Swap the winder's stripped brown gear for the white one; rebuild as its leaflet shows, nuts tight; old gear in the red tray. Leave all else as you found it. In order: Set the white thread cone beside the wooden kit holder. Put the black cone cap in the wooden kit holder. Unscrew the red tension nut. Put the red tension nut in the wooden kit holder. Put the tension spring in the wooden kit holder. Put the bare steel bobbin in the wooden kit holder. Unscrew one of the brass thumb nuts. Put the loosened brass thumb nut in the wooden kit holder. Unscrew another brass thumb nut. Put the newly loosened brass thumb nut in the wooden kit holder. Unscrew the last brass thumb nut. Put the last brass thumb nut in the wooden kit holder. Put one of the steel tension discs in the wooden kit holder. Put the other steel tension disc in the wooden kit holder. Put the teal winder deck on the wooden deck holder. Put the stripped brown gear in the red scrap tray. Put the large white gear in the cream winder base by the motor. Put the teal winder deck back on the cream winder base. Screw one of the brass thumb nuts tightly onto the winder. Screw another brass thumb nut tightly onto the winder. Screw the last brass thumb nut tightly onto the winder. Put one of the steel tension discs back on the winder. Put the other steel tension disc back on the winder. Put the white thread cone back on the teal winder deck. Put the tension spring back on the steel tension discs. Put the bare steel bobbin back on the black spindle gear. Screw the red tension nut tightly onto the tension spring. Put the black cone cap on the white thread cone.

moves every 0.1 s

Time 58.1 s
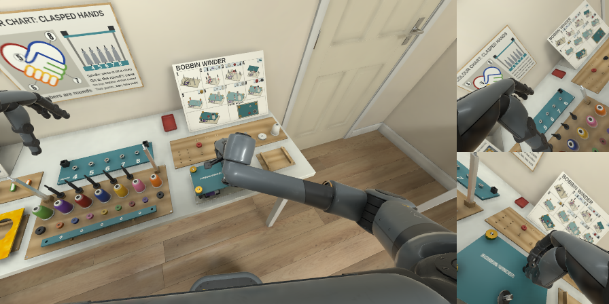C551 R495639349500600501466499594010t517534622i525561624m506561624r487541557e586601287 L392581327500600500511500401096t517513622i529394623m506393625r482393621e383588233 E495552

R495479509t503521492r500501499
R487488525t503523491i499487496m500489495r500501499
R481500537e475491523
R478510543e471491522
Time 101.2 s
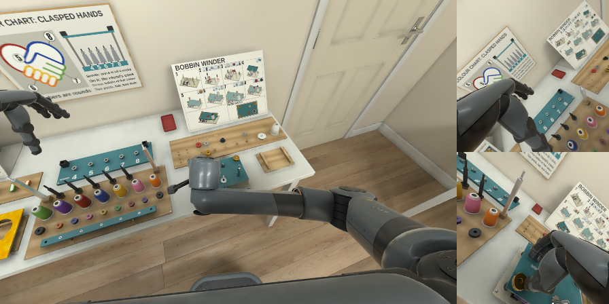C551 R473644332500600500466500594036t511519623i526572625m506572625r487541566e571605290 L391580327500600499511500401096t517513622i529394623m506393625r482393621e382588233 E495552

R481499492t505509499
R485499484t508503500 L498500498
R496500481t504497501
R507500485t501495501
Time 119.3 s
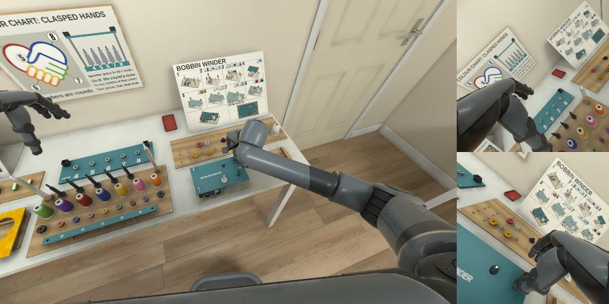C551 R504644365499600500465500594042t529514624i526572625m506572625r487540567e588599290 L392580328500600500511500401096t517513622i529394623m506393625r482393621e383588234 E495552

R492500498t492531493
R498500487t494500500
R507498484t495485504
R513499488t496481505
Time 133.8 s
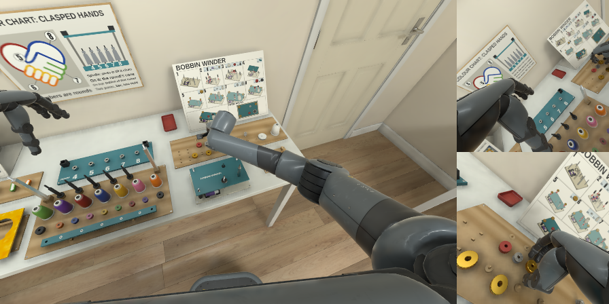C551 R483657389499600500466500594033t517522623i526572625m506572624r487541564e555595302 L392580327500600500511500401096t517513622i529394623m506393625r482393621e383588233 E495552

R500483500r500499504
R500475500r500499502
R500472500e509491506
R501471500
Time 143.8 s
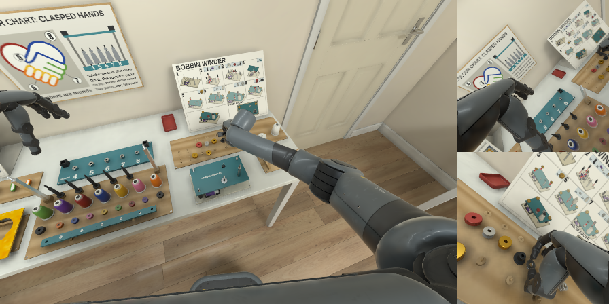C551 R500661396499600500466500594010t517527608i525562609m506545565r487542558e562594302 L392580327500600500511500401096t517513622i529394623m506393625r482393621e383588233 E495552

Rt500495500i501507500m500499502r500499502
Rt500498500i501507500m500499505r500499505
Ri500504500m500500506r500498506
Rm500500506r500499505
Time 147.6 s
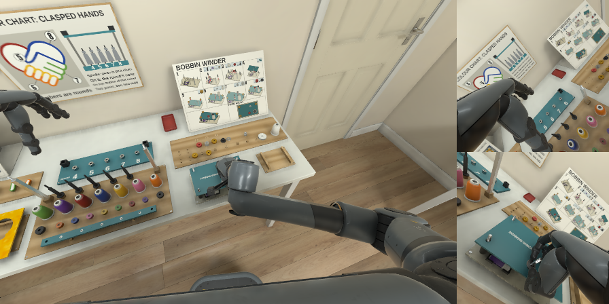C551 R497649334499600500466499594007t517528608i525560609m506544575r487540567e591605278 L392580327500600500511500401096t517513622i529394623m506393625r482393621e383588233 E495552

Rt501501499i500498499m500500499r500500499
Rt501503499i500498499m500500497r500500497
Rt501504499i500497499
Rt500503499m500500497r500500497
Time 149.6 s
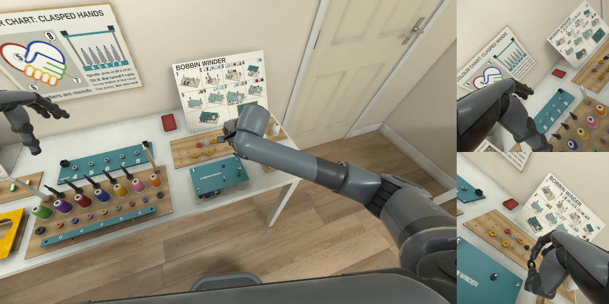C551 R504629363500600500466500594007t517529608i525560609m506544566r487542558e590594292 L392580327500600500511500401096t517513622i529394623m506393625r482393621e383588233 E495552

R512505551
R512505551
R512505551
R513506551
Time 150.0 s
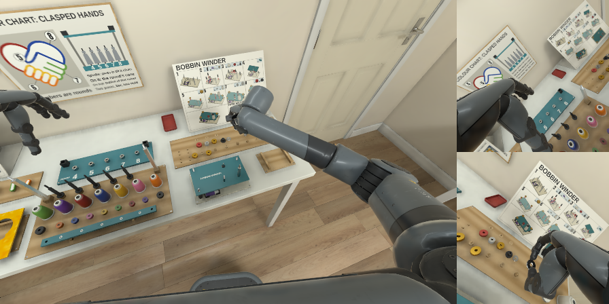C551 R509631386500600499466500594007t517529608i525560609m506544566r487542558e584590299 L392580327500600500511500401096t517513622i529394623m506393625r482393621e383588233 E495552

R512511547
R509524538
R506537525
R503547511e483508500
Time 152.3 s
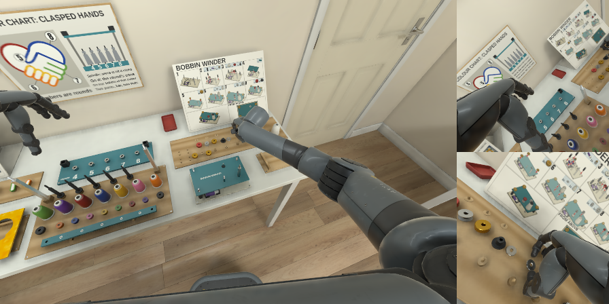C551 R512662400499600500466500594015t517524607i526567609m506544569r487541561e567593303 L392581327500600500511500401096t517513622i529394623m506393625r482393621e383588233 E495552

R500499500m500500505r500499505
R500490500
R500477500m500500502r500500502
R500470500
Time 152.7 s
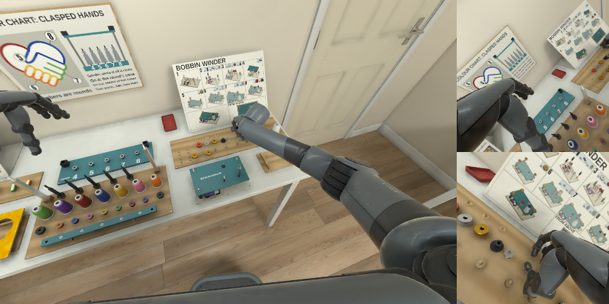C551 R512657400499600500466499594015t517524607i526568609m506544574r487540566e569592303 L392581327500600500511500401096t517513622i529394623m506393625r482393621e383588233 E495552

R500467500m500500501
R500467500
R500467500
R500466500
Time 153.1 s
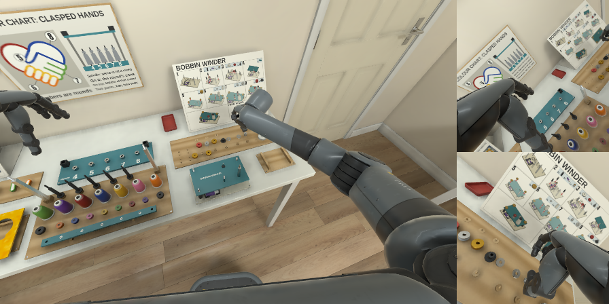C551 R512642400499600501466499594015t517524607i526568609m506544575r487540567e574589304 L392581327500600500511500401096t517513622i529394623m506393625r482393621e383588233 E495552

R500467500e509487506
R500469500
R500471500
R500481500
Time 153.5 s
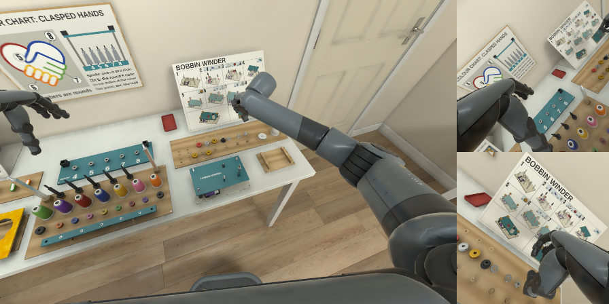C551 R512628400499600501466499594015t517524607i526568609m506544575r487540567e577584306 L392580327500600500511500401096t517513622i529394623m506393625r482393621e383588233 E495552

R500493500
hold
hold
hold
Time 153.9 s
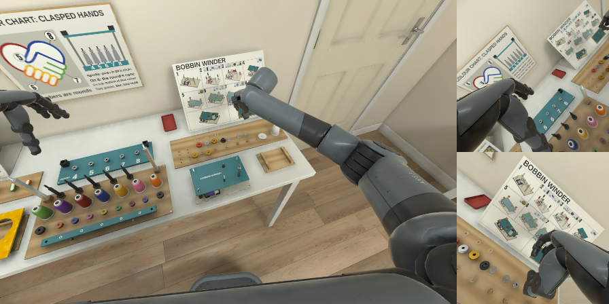C551 R512626400499600500466500594015t517524607i526568609m506544575r487540567e577583306 L392580327500600500511500401096t517513622i529394623m506393625r482393621e383588233 E495552

Rt500498504i500506503m500501503
Rt499483513i502521507m500509519r500500510
Rt499463513i504545504m500539538r499518537
Rt500448499i505547497m500569533r495561546
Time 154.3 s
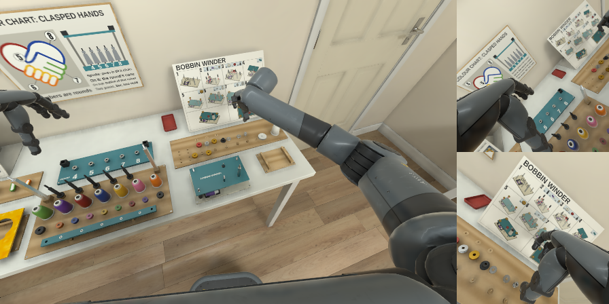C551 R512626400499600500466500594068t516498622i529602617m506565607r487547593e577583306 L392580327500600500511500401096t517513622i529394623m506393625r482393621e383588233 E495552

Rt501456486i504539489m500577510r493579528
Ri502520491m500552494r494571500
hold
Rm500506497r498515492
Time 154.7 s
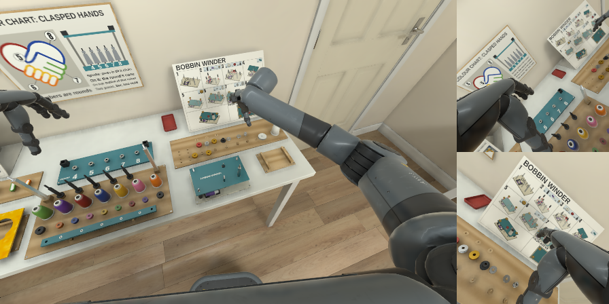C551 R512626400499600500466499594096t517464607i532630606m506630608r480628606e577583306 L392580327500600500511500401096t517513622i529394623m506393625r482393621e383588233 E495552

R500500499t500501500i500499502m500498502r500500501
R496502491t500504503i499495505m500495505r500496504
R491504479t500505503i499494505m500495504
R487505467t500504504i499494504m500495503r500497503
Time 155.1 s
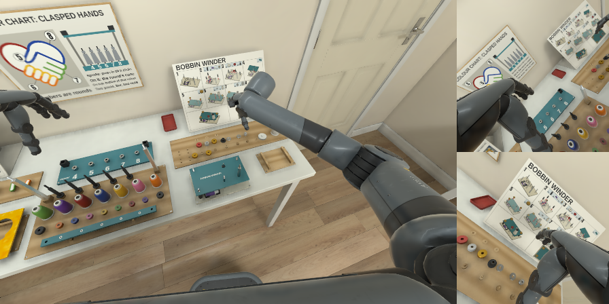C551 R510628394499600500466499594096t517467609i531625611m506626612r480625609e579585304 L392580327500600499511499401096t517513622i529394623m506393625r482393621e383588233 E495552

R484506459t500501501m500498501
R482508455t499506504i500494504m500497502
R482509454t500501502i500501500m500501500
R482508454t500500501i500501500m500500501e507512487
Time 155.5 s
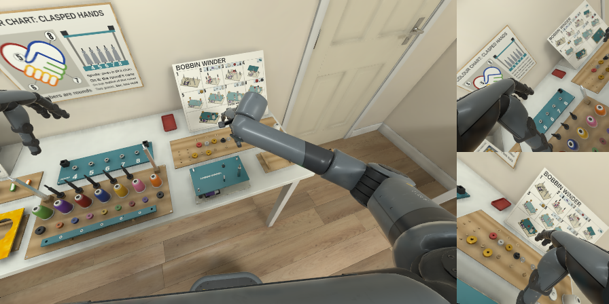C551 R502631374499600501466499594096t517471613i531622613m506624614r480624610e583592298 L392580327500600500511500401096t517513622i529394623m506393625r482393621e383588233 E495552

R481508455e505511488
R481508455
R481508454
R482508455
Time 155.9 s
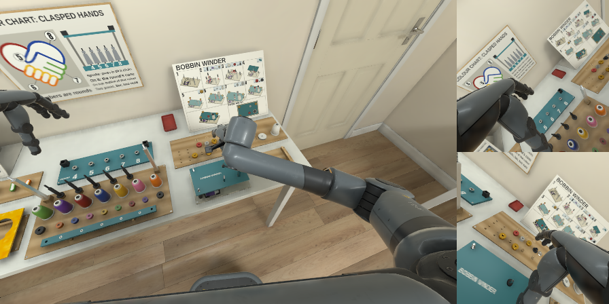C551 R494634354499600501466499594096t517469612i531623613m506624614r480624610e585598292 L392580327500600500511500401096t517513622i529394623m506393625r482393621e383588233 E495552

R482507456
R485506463
R489505472
R493503484e498502498
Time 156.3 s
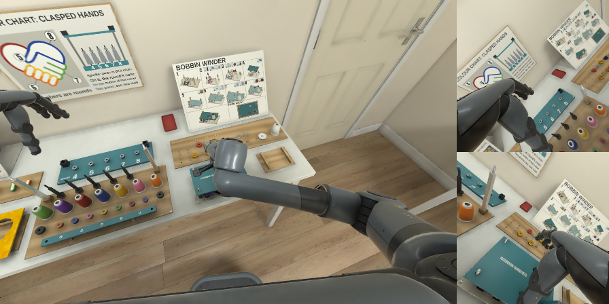C551 R489637339499600500466499594096t517469612i531623613m506624614r480624610e583603287 L392580327500600500511500401096t517513622i529394623m506393625r482393621e383588233 E495552

R497501494
hold
hold
hold
R501512500
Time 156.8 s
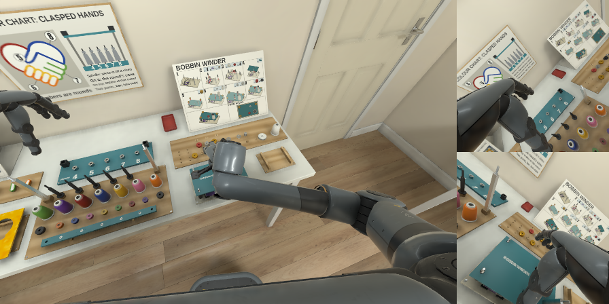C551 R488637339500600500466500594096t517469612i531623613m506624614r480624610e583603287 L392580327500600500511500401096t517513622i529394623m506393625r482393621e383588233 E495552

R501524500
R500525499
R500521500
R500518500
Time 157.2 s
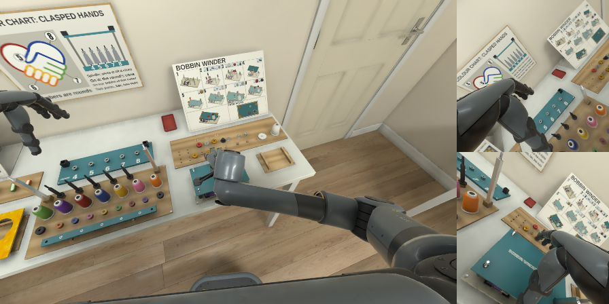C551 R489647339500600500466500594096t517469612i531623613m506624614r480624610e583605284 L392580327500600500511500401096t517513622i529394623m506393625r482393621e383588233 E495552

R500514499
R500508499
hold
hold
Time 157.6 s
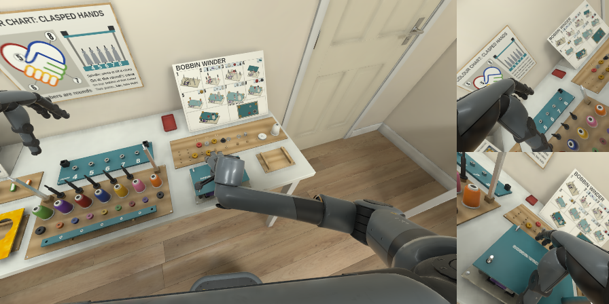C551 R489651339500600500466500594096t517469612i531623613m506624614r480624610e582606283 L392580327500600500511500401096t517513622i529394623m506393625r482393621e383588233 E495552

hold
Rt500506504i499494504m500494504r501494504
hold
hold
hold
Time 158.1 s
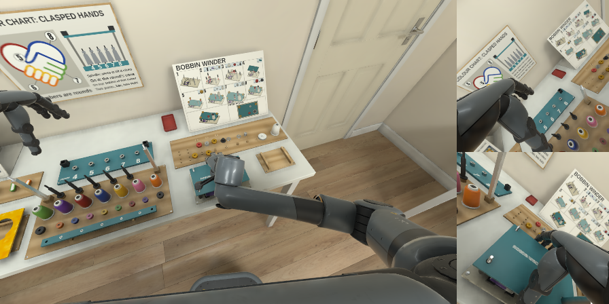C551 R489651339500600500466500594096t517475616i530617617m506618618r481618614e583606283 L392580327500600500511500401096t517513622i529394623m506393625r482393621e383588233 E495552

hold
Rt500499499i500499500
Rt500502501i500497501m500498500
Rt500501500i500500501m500499500
Ri500501500m500501500
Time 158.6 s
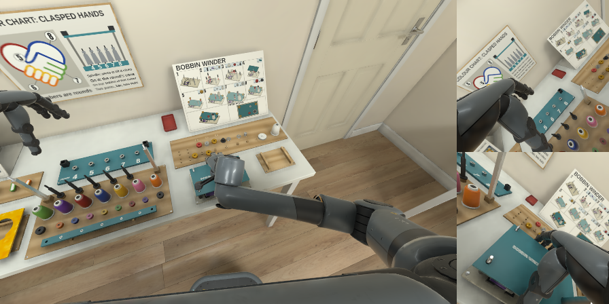C551 R489651339500600500466500594096t517476617i530616617m506617618r481618614e583606283 L392580327500600500511500401096t517513622i529394623m506393625r482393621e383588233 E495552

Rm500501500
Rt500499500
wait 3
Rt500502500i500497502m500497502r500497502
Rt500504501i499495503m500495503r500495503
Rt500504501i499495503m500495503
Rt500504502i500500499m500496503r500495503
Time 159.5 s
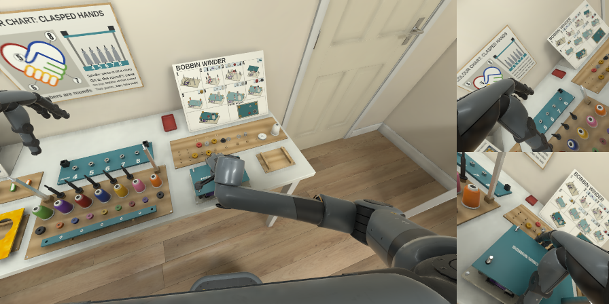C551 R489651339500600500466500594096t517479617i530614619m506614621r481614617e583606283 L392580327500600500511500401096t517513622i529394623m506393625r482393621e383588233 E495552

Rt500504502i500501499
Rt500503502r500501500
Rt500503501i500497502m500499500r500499500
Rt500508502i500493503m500497500r500497501
Rt500513503i499490504m500495500
Ri500492503
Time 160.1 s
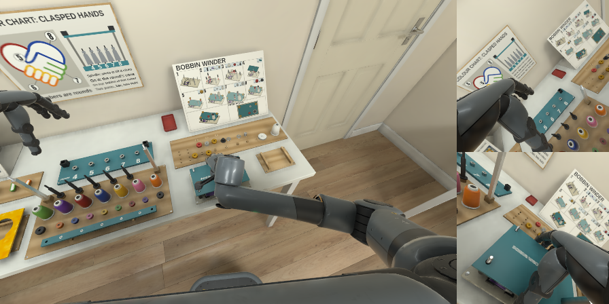C551 R489651339500600500466500594096t517484619i530613619m506610622r481612618e583606283 L392581327500600500511500401096t517513622i529394623m506393625r482393621e383588233 E495552

Rt499512503i500492503m500496501r500497501
hold
hold
Rt500511503m500495501
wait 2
R500498500
R500496500
R500495500
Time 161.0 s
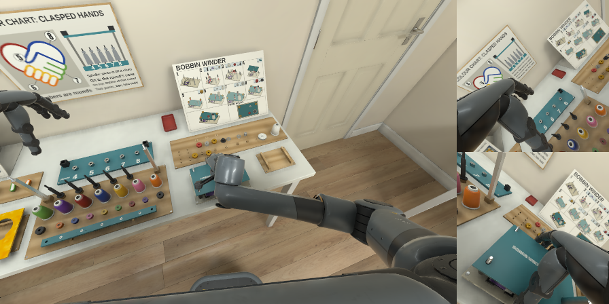C551 R489650339500600500466500594096t517484620i530613619m506610622r481613618e583606283 L392580327500600500511500401096t517513622i529394623m506393625r482393621e383588233 E495552

R500495500
R500495500
R500495500
hold
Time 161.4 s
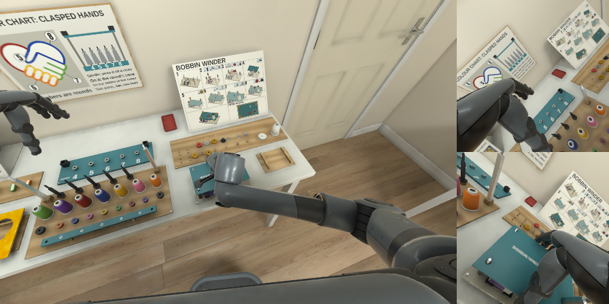C551 R489648339499600500466500594096t517484620i530613619m506610622r481613618e583606284 L392580327500600500511500401096t517513622i529394623m506393625r482393621e383588233 E495552

hold
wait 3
R500494499
R500488499
R501486500e502495506
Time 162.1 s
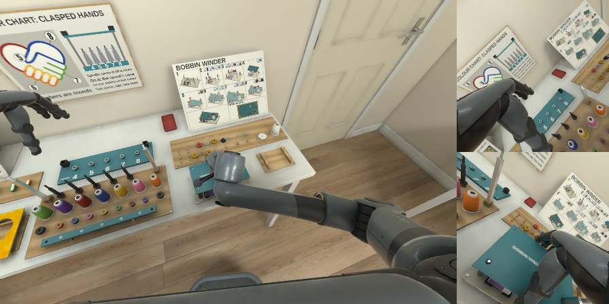C551 R489646339500600500466500594096t517484620i530614619m506610622r481613618e583605284 L392580327500600500511500401096t517513622i529394623m506393625r482393621e383588233 E495552

R500486500
R500486500
R500486500t499510503i500493503r500496502
R501484500
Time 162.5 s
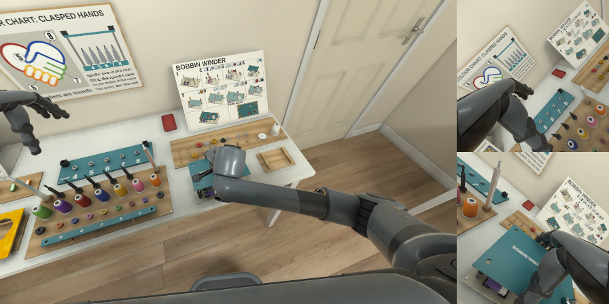C551 R489640339499600500466500594096t517484620i530614619m506610622r481613618e583604286 L392580327500600500511500401096t517513622i529394623m506393625r482393621e383588233 E495552

R501482500
R500480500t500511503i500493503r500495502
R500478500
R501475500
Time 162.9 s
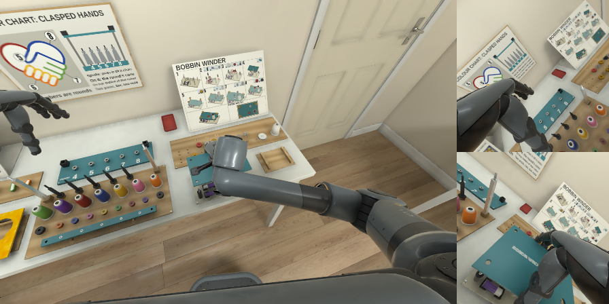C551 R489631339499600500466500594096t517483619i530613619m506610622r482612619e583602288 L392580327500600500511500401096t517513622i529394623m506393625r482393621e383588233 E495552

R505475502
R516479507e512490503
R528485512e522488498
R536493516i500494502m500495501r500495502e528489492
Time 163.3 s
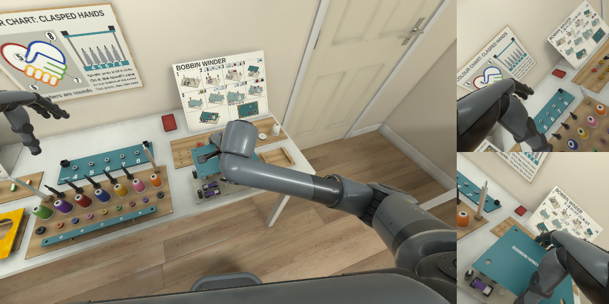C551 R496622342499600500466499594096t517483619i530613619m506610622r482612619e588599289 L392581327500600500511500401096t517513622i529394623m506393625r482393621e383588233 E495552

R540499518
R541502519
R541502518
R542501518
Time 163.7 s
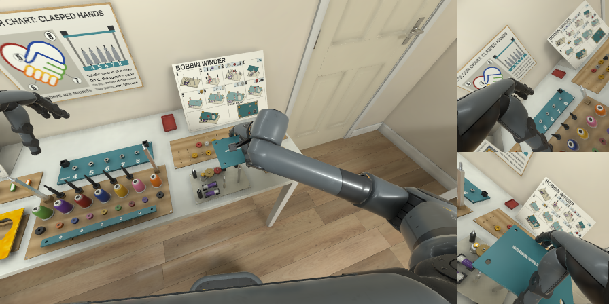C551 R513623350499600500466500594096t517483619i530613619m506610623r482612619e600594283 L392580327500600500511500401096t517513622i529394623m506393625r482393621e383588233 E495552

R542501518
R541501518
R541502519e520484487
R541504519501500500500e518484488
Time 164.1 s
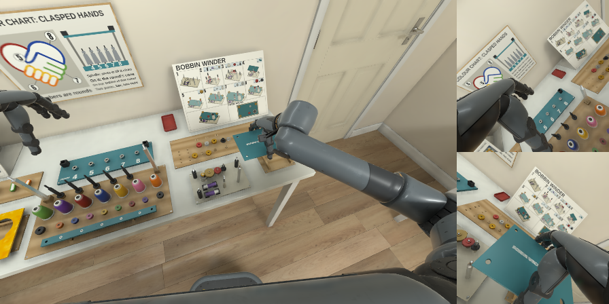C551 R531624359499600500466499594096t517483619i530613619m506610623r482612619e609588277 L391580327500600500511500401096t517513622i529394623m506393625r482393621e383588233 E495552

R540508518
R534521514i501495502r500494502
R525534511i501495503r500494502
R513544506i501495503r500494502 L500500500
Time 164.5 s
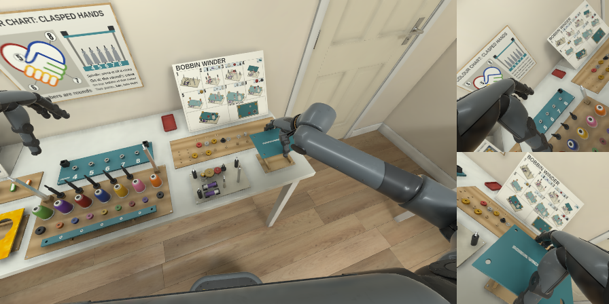C551 R546633366499600501465499594096t517484620i530614619m506610623r482612619e613586273 L391580327500600500511500401096t517513622i529394623m506393625r482393621e383588233 E495552

R504547501i501494503r500495502
R500542499i501494502r500495502
R499535499t499510503i501494502r500495502
R499525499t499509502i501495501r500494502
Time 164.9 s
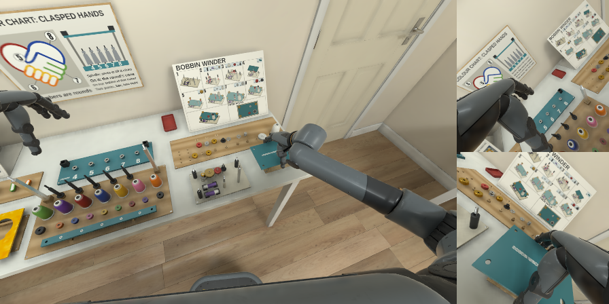C551 R547651366499600501466499594096t517483619i530614619m506610623r482612619e609593271 L392580327500600500511500401096t517513622i529394623m506393625r482393621e383588233 E495552

R499518499t499510503i501495502r500494502
R500512500t499511503i501495502r500494502
R500509499i501495503r500494502
R500505499i501495502r500494502
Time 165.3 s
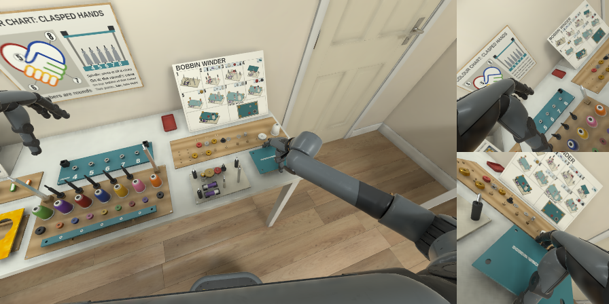C551 R547658366499600501466499594096t517483619i530614619m506610623r482612619e608596270 L392580327500600500511500401096t517513622i529394623m506393625r482393621e383588233 E495552

Ri501494502r500494502
Ri501494502r500494502
Ri501495502r500494502
Ri501495502m500494502r500494502
Ri501495502r500494502
R500502500500500501500t499508502i501496501m500496501r500496501
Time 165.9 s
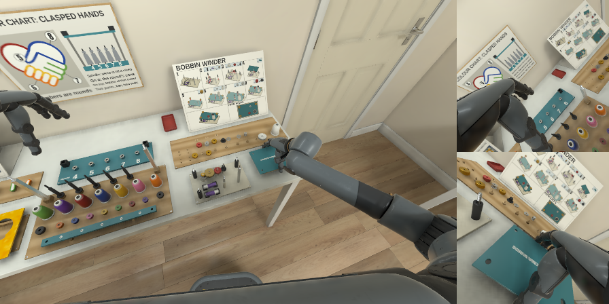C551 R547658366499600501466499594096t517483619i530614619m506610623r482612619e608596270 L392581327500600500511500401096t517513622i529394623m506393625r482393621e383588233 E495552

Rt500503501i500499501m500499500r500499500
Rt500499500i500501500m500501499r500501500
Rt500498499i500501499m500501499r500501500
Rt500498499i500501499m500502499r500501499
Rt500498498i500502498m500502498r500502498
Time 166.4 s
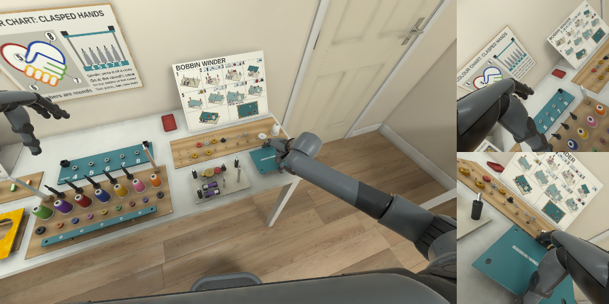C551 R547658366499600501466499594096t517481618i530615618m506612622r481614618e608596270 L392581327500600500511500401096t517513622i529394623m506393625r482393621e383588233 E495552

Rt500493497i501506496m500507495r499507495
Rt500489494i501508494m500511492r499509493
Ri501505496r499508494
hold
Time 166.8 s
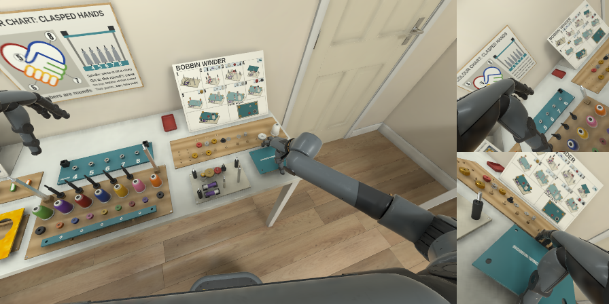C551 R547658366499600501466498594096t517471614i531623613m506622615r480622612e607596270 L392580327500600500511500401096t517513622i529394623m506393625r482393621e383588233 E495552

R500498500t500499499m500502499
R500491500
R500484500
R500481500
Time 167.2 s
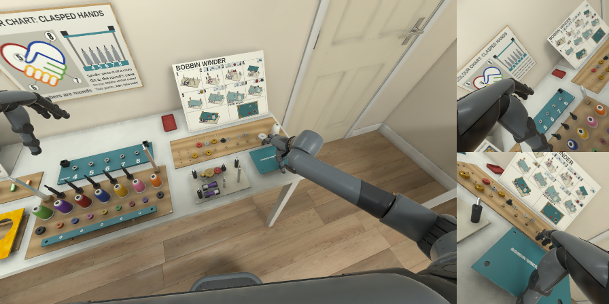C551 R547655366499600501466498594096t517470613i531623612m506624614r480624610e608595270 L392580327500600500511500401096t517513622i529394623m506393625r482393621e383588233 E495552

R500483500
R500490500
hold
R500499500
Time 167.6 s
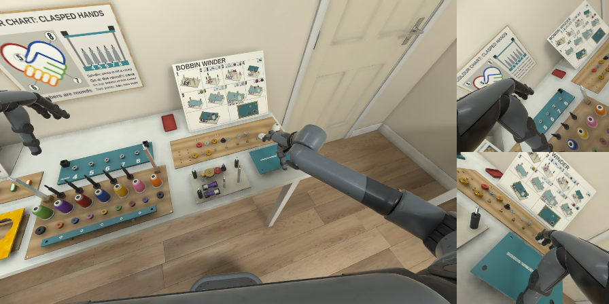C551 R547650366499600501466498594096t517470613i531623612m506624614r480624610e610593270 L392580327500600500511500401096t517513622i529394623m506393625r482393621e383588233 E495552

hold
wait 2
Ri500499501m500499500
Rt499504502i499495504m500485503r501492503
Rt500510506i499489508m500445496r504459506
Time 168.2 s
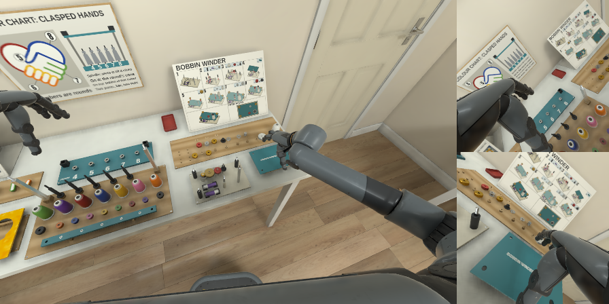C551 R547650366499600501466498594096t517470613i531622613m506623614r480624610e610593270 L392580327500600500511500401096t517513622i529394623m506393625r482393621e383588233 E495552

Rt500514508i499486510m500430476r506425482
Rt500513507i498487507m500443462r505431458
Ri499492504r502461453
hold
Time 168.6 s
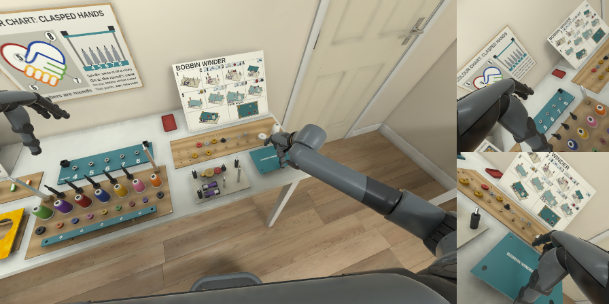C551 R547650366499600501466498594074t517486621i529606623m506546583r487542577e610593270 L392580327500600500511500401096t517513622i529394623m506393625r482393621e383588233 E495552

Rm500498493
Rt500501500m500499495r500500497
R494499498t500506502i499490502
R483495494t500511502i499484501
